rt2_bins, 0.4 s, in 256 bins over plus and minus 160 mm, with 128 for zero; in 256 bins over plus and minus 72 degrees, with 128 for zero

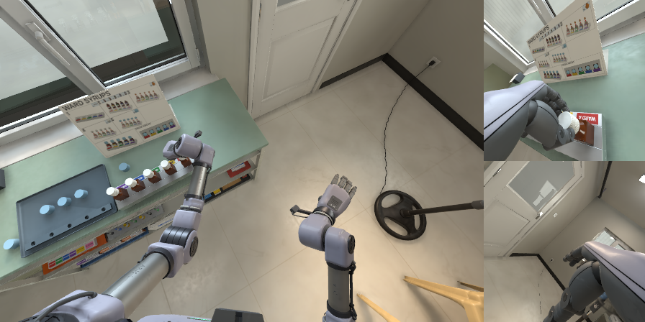R 390 -304 244, 37 -38 -85, 75 -42 52, 96, tips 15 -12 123, 26 105 124, 5 106 125, -16 106 122, -40 102 103. L 519 317 140, 0 0 -100, -28 -96 0, 26, tips 15 -27 124, 22 -68 125, 5 -68 125, -12 -43 56, -28 -40 51. Base. Camera 216 6 916, 36 4 -93, 10 -99 0

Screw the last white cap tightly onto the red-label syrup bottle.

0 128 128 128 128 128 128 0 128 128 128 128 128 128 128 128 128 128 128 128 128 128 128 127 128 126 127 128 74 226 128 128 128 128 128 128 128 128 128 128 128 128 128 128 128 128 128 128
